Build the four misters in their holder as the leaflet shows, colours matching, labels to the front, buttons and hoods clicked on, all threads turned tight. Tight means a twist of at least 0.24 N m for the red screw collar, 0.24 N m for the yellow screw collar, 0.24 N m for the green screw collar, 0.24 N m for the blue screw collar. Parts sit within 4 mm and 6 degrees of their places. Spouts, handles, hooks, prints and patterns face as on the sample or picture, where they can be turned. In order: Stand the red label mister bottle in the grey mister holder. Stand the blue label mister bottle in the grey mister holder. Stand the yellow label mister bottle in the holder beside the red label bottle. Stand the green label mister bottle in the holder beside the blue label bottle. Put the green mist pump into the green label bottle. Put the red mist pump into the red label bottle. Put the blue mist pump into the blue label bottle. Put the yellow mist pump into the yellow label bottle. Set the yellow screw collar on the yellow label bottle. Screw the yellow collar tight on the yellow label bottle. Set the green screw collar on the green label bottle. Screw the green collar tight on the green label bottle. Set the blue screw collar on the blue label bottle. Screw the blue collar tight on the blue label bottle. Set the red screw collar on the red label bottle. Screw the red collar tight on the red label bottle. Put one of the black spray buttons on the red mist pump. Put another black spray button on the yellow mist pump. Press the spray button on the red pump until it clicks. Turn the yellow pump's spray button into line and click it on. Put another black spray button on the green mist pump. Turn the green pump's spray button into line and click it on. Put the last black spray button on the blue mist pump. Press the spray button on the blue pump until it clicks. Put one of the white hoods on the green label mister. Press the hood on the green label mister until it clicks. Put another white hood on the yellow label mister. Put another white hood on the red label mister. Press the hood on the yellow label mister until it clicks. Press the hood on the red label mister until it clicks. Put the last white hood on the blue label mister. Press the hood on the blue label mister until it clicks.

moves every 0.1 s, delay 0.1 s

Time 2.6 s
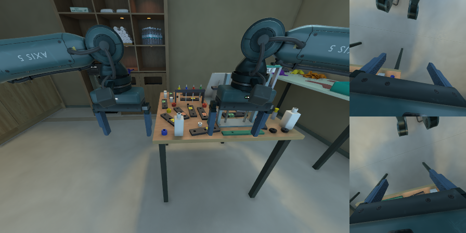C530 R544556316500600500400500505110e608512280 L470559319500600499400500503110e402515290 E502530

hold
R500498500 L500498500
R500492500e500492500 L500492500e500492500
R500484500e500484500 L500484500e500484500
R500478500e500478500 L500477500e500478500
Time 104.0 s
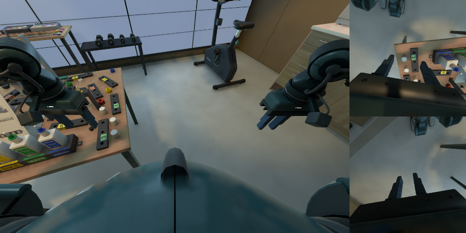C550 R578585305500600500400500500028e634526255 L428585306500600500400500500070e372532257 E500550

B504497505
B507495509
B509492514
B512490518
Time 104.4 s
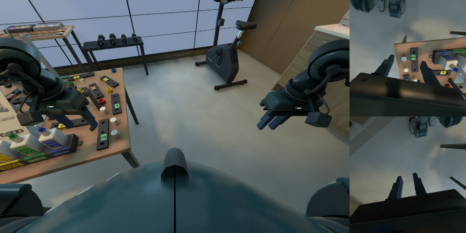C550 R578585305500600500400500500028e634526254 L428585306500600500400500500070e372532257 E500550

B515488522
B518486526
B521483529
B524481533
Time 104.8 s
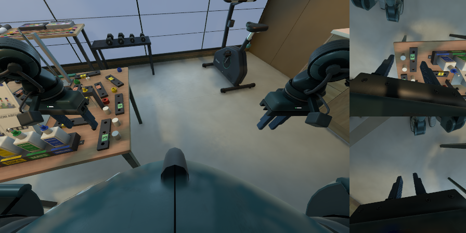C550 R578585305500600500400500500028e634526253 L428585306500600500400500500070e371532257 E500550

B526479537
B529478541
B531476544
B534475547
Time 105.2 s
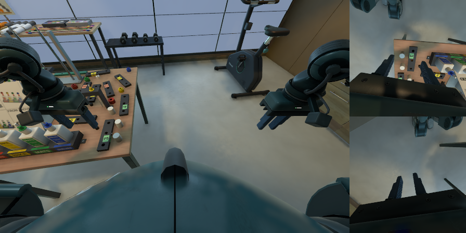C550 R578585306500600500400500500028e633526252 L428585306500600500400500500070e371532258 E500550

B536473550
B538471554
B540469557
B542469559
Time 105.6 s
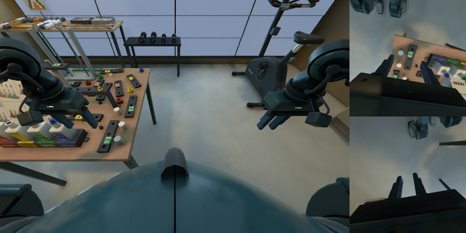C550 R578585305500600500400500500028e633526251 L428585306500600500400500500070e371532258 E500550

B544468561
B546466563
B547465565
B548465566
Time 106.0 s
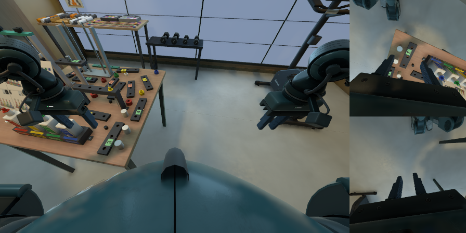C550 R578585305500600500400500500028e633526250 L428585306500600500400500500070e371532258 E500550

B549464569
B550463570
B551462572
B552462572
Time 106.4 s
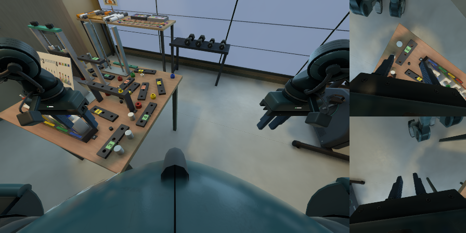C550 R578585306500600500400500500028e633526249 L428585306500600500400500500070e371532258 E500550

B552462572
B553461573
B553461573
B553462573
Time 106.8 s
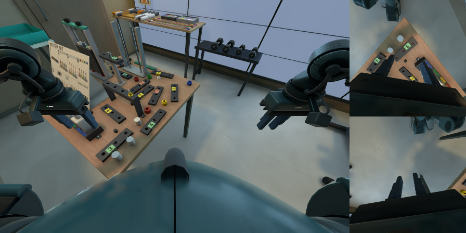C550 R578585305500600500400500500028e632526249 L428585306500600500400500500070e370532258 E500550

B553462573
B552462572
B551463571
B551463571
